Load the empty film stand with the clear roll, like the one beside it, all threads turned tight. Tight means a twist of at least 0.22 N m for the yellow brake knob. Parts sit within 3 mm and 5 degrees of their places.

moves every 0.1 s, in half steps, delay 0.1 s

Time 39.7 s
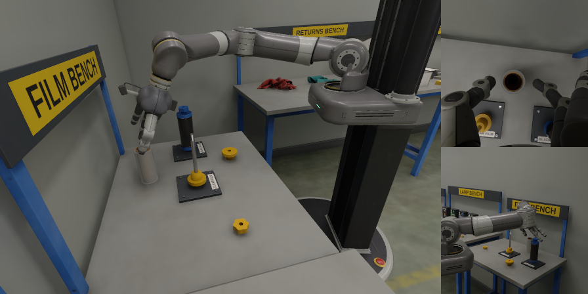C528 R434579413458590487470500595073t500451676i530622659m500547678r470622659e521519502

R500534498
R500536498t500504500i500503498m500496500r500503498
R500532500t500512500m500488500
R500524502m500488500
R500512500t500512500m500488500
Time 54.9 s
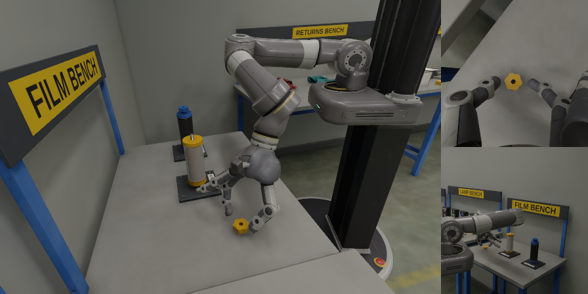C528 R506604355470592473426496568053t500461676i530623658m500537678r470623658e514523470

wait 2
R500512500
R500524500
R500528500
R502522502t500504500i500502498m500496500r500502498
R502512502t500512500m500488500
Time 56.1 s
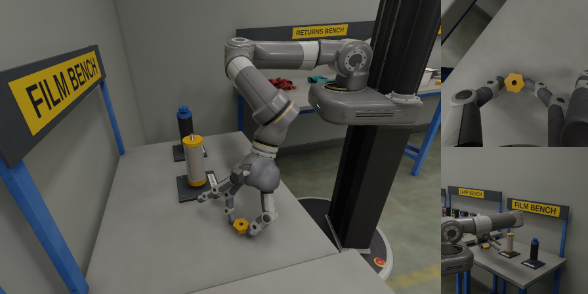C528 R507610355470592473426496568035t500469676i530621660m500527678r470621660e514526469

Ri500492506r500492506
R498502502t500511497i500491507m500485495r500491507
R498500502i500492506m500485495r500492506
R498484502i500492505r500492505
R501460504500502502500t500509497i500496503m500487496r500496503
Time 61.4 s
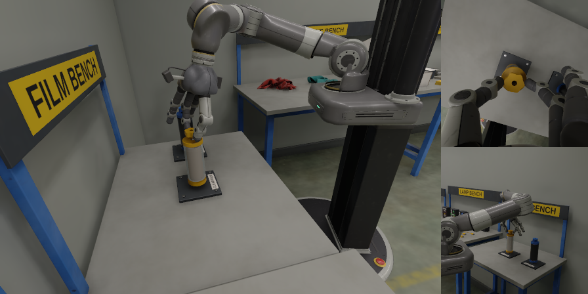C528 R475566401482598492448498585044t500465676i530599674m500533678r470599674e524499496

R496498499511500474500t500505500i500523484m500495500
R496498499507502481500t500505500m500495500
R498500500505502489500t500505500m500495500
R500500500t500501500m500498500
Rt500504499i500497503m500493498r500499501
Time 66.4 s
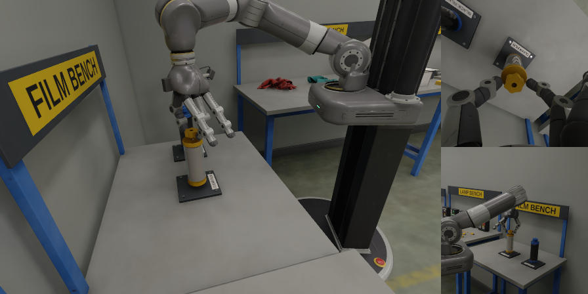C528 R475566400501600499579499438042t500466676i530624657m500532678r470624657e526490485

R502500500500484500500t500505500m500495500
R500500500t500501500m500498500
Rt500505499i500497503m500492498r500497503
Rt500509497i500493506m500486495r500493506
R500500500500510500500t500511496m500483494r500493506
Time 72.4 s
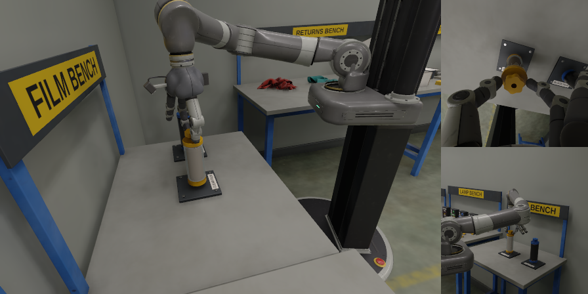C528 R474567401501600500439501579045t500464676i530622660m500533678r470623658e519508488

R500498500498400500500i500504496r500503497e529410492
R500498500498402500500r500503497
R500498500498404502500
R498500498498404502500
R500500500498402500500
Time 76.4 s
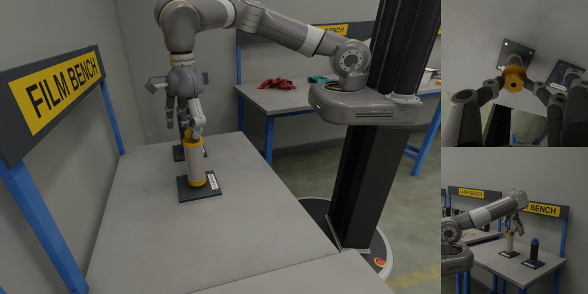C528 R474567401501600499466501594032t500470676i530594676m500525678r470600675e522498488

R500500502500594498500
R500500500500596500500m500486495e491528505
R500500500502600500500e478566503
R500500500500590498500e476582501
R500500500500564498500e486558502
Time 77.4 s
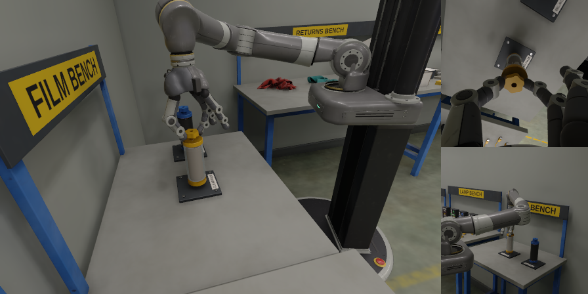C528 R475567401501600499584500554032t500470676i530594676m500526678r470600675e516522488

R500500502502546500500
R500500500502544500500t500508498m500488497
R500500500502526500500t500502499m500497499
R500500502502504500500t500499500m500501500
R500500502500472502500t500498500m500502500
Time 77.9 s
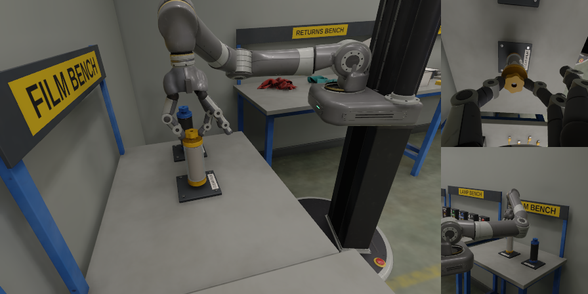C528 R475567400501600499597499525034t500470676i530594676m500527678r470600675e515536483

R498500502500444502500t500497500m500503500
R500498502500420502500t500495500i500502499m500505500r500502499
R500500500500406500500t500495500i500515492r500513492
R500500500498402500500t500497500i500520489r500514491e507440521
R498498500498400500500t500499500i500520488m500502500r500514491
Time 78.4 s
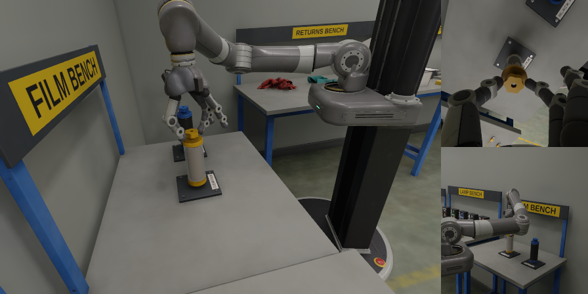C528 R475567401501600499561500580044t500464676i530602673m500532678r470606671e515527486

R500496502498400500500i500517488r500512491e505462509
R500500500498400500500i500511491r500511491
R498502500498400500500i500508494r500506495e505478507
R498498500498400500500r500505496
R500498500498400502500r500505496e505476503
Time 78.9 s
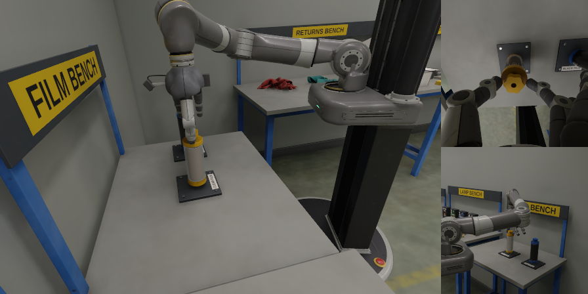C528 R474567401501600499469501595046t500464676i530624658m500533678r470620661e517517488

R500500500498402502500
R500500500498402500500e504480501
R500498500498400500500
R500498498498400500500r500501499e504480499
R500500500500400502500
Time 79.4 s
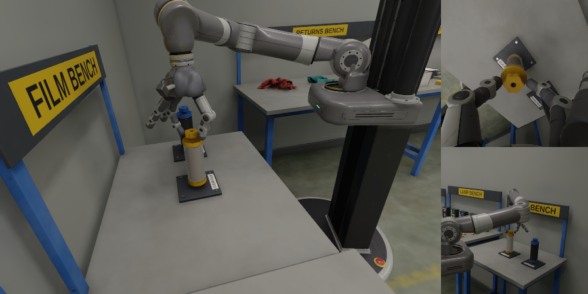C528 R474567401501600499404501530046t500464676i530624657m500533678r470624657e518511488

R500500498500400502500e503482495
R502500500498402500500
R502498500498402500500e504484499
R500498500498400502500
R500500498500400502500e503486495
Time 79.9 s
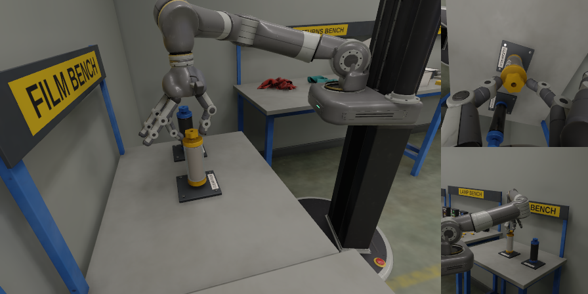C528 R474566400501600499421500439046t500464676i530624657m500533678r470625657e520506488

R500500500500400502500
R502500500500400500500
R500498502498400500500e504486499
R500498500498404500500
R500502500498410500500t500505500m500496500e502492500
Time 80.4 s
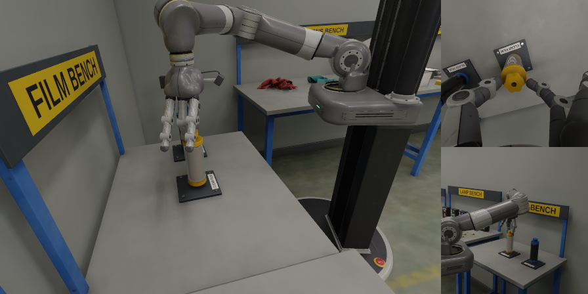C528 R474566400501600499504499400046t500464676i530624657m500533678r470625657e521501488

R502500500500430502500m500495500
R502500500500456502500t500505500m500495500
R500498500500480500500t500505500m500495500
R498500502500494500500t500502499m500498499
R500500500t500505499i500498501m500493498r500497503
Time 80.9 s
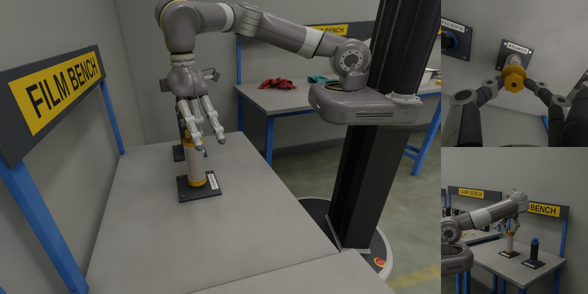C528 R475566400501600499549499413036t500469676i530624657m500528678r470625657e522500488

Rt500509497i500494505m500486495r500493506
R500500500500506500500t500511497i500493506m500483495r500493506
R500500500500528500500i500492506r500492506e498508502
R500498500500554500500t500512497i500492506m500484495r500492506e494518501
R498498500500576498500i500492506m500484495r500492506e492524501
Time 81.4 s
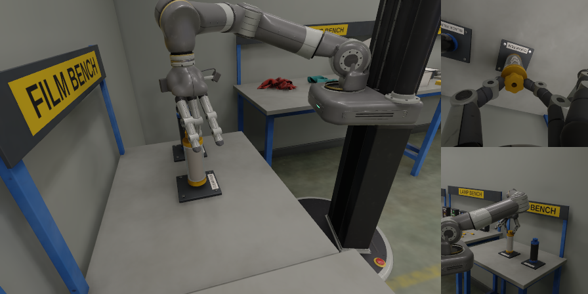C528 R475567400500600499536499407033t500470676i530616664m500526677r470616664e521502488

R498498500500590498500i500492505r500492505e492522501
R500500500502596500500i500492505r500492505
R500500500502598500500i500492505r500492505e496514501
R500498500500598500500i500492505r500492505
R498500500500596498500i500492504r500493504e494520501
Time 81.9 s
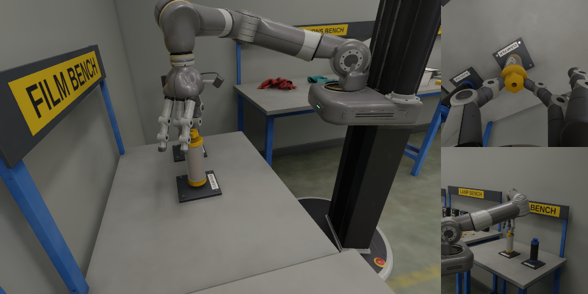C528 R474567400501600499451500413033t500470676i530605672m500526677r470605672e520506488

R500500500502598498500
R500500502502600498500e494522499
R500498502500602500500i500496501r500498501
R500500500500602500500e494524501
R500500500502602498500
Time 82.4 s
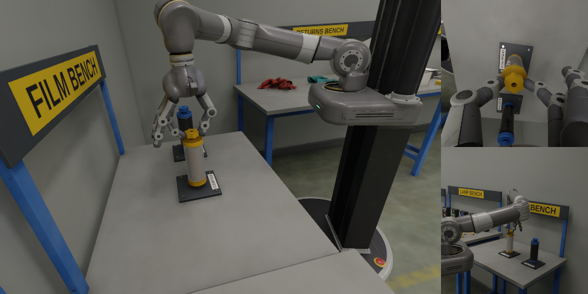C528 R474567400501600499401500489033t500470676i530596676m500526677r470599675e518512489

R500500500502602498500e493526495
R500500500502600500500
R500500502500602500500
R500498502500602498500e496526501
R500500500502602498500
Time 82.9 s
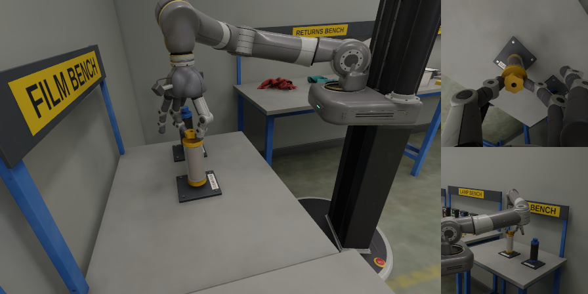C528 R475567401501600499435501576033t500470676i530594676m500526677r470598675e517519488

R500500500502600498500e495528493
R500500500502602500500
R500500500500606500500e495532495
R502500500500608500500
R500500500502606498500e497532490
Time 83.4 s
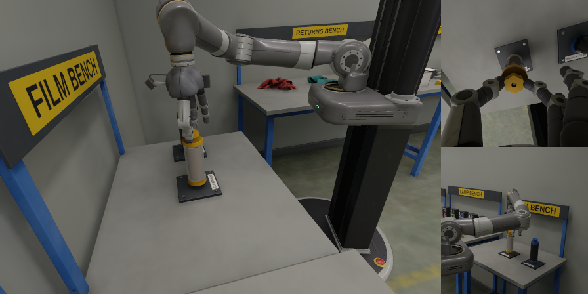C528 R475567401501600499528501596033t500470676i530594676m500526677r470598675e516527487

R500500500502606498500
R500500500502604500500
R500500500502584500500
R500500500500564500500
R500500500500544500500t500507498m500491498
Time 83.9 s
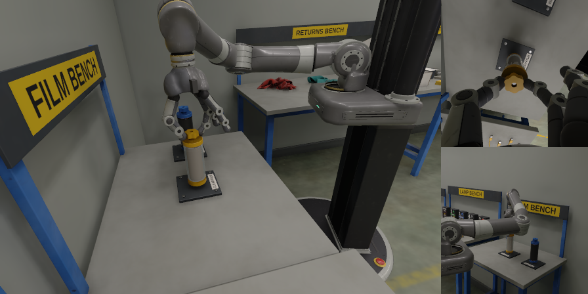C528 R475567400501600499593500537033t500470676i530594676m500526677r470598675e515535484

R500500500500522500500t500501500m500499500
R500500500500494500500t500498500m500501500
R500498500500462500500t500497500m500502500e501478510
R500500502500436500500t500496500m500503500
R500500502500416502500t500496500m500503500
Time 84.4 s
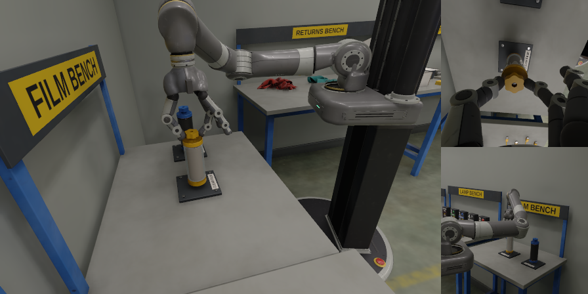C528 R475567400501600499591500540038t500468676i530594676m500529678r470598675e515534484

R500500500498404502500i500507497m500503500r500506497
R500498500498400500500i500515492r500515491e507436519
R500498502500400500500i500521488m500502500r500520487
R500498502498400500500i500519488r500518487
R498500500498400500500i500516489r500512491
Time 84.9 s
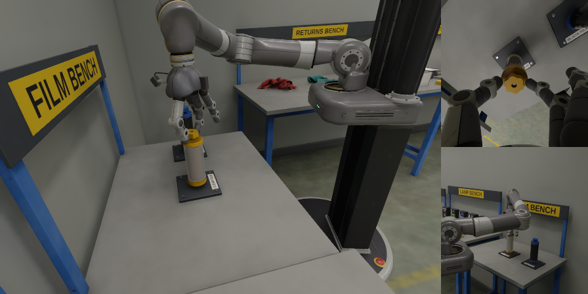C528 R475567401501600500523500597045t500465676i530611667m500533678r470614666e516520487

R498498502498400500500r500508494e505476505
R500498500498400500500i500506495
R500500500498400500500r500502498e504480501
R498498500498400502500i500502498r500502498
R500500500498402502500e504478501
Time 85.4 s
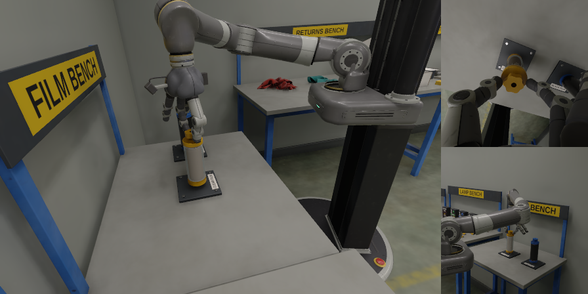C528 R474567401501600499433501574045t500464676i530623658m500533678r470622659e518513488

R500498498498402500500r500503497
R500500498500400500500e503482495
R500500500500400500500
R502500500498400500500e504484499
R500498500498402502500r500504496
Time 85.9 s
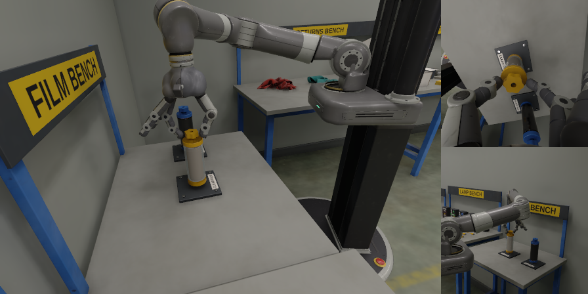C528 R474567400501600500401501488045t500464676i530624657m500533678r470622659e519508488

R500500500498402502500e504484499
R502500500498400500500
R500500500500400500500e506484499
R500498500500400502500
R502498498498400502500e504488499
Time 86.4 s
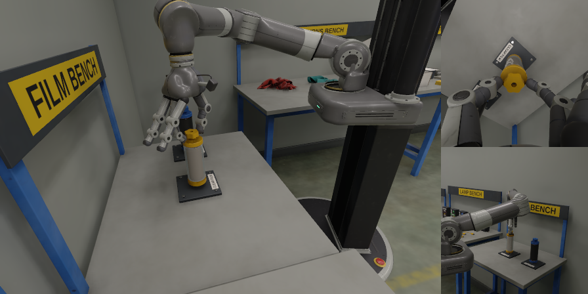C528 R474567400501600499453500412045t500464676i530624657m500533678r470622659e521503488

R502500500498402500500
R500500502500404500500e504490499
R500498500500414502500t500506500m500495500r500503498
R502500500500438500500
R500500500500464500500m500495500
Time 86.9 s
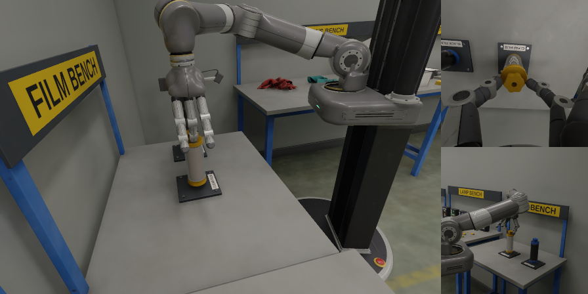C528 R475567400501600499537499407041t500466676i530624657m500531678r470623658e522500487

R500500500500486500500t500501500m500495500
Rt500503499i500499501m500496499r500500501
R502500500500500500500t500508498i500494505m500490497r500494505
R500500500t500512496i500493506m500485495r500493506
Rt500512496i500492506m500485495r500490508
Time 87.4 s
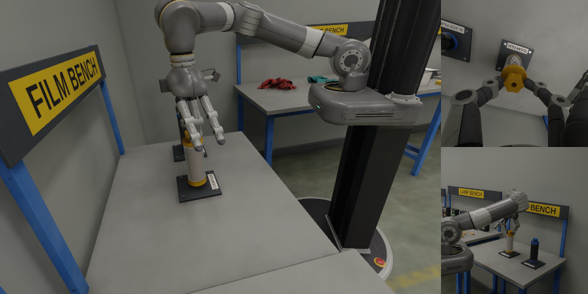C528 R475567400501600499547499412034t500469676i530622659m500527678r470621661e522499487

R500498500500510500500t500513496i500492506m500483495r500493505e498508502
R500498500500536500500i500492506r500496503e496510503
R500498500500562500500i500492505r500498501e494516503
R500498500500582500500i500492505e492522503
R500498500500592500500i500492505r500501499
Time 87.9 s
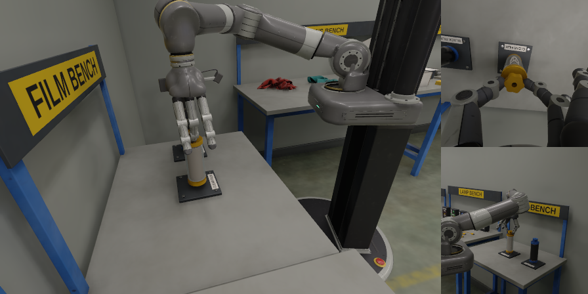C528 R475567400501600499515499401032t500470676i530610668m500526678r470607671e521503488

R498498500502596500500i500492505e493516497
R498498500502596500500i500492505
R498500500500596500500i500492504r500504497
R498498500500598500500e496516503
R498498500502598498500
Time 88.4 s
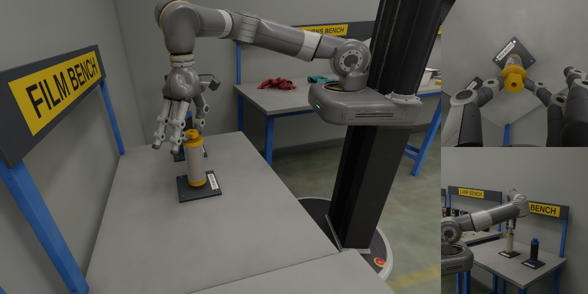C528 R474567400500600499431499428032t500470676i530598675m500526678r470603673e519507488

R498500500502600498500i500497501e493522497
R498500500500600500500
R498498502500602500500e494520499
R500500502502602500500
R500500502502600500500e493522495
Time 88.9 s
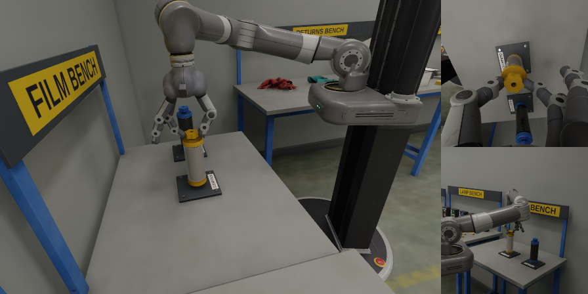C528 R474567401501600499401501516032t500470676i530594676m500526678r470602674e518512488

R500498502500600500500
R500498502500602498500e496524501
R500500502500602498500
R500500502502600498500e495526497
R500498502502600500500
